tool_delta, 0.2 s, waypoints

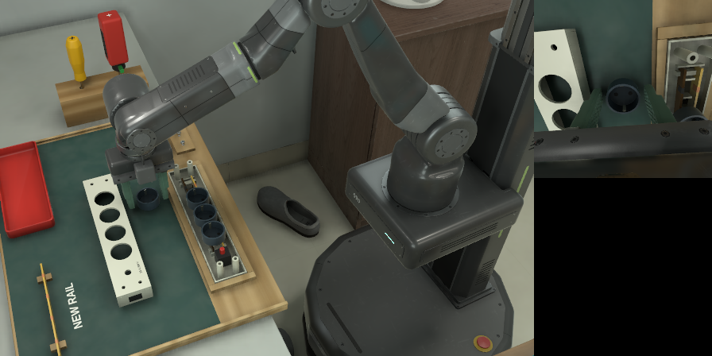R -222 873 820, 0 100 0, 92 0 38, 54. Camera 910, 0 71 71, 100 0 0

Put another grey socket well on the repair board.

R500499493500500500500
